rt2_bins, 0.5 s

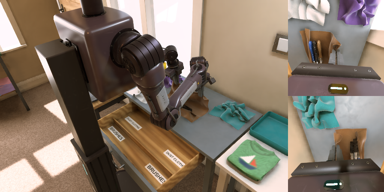R 522 -101 910, 20 0 -98, -98 0 -20, 3. L 519 84 909, 19 0 -98, 98 0 19, 3. Base. Camera -245 -682 1613, 45 67 -59, 78 -61 -10

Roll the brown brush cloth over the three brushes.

0 156 128 109 128 139 128 246 158 128 109 128 137 128 246 128 128 128
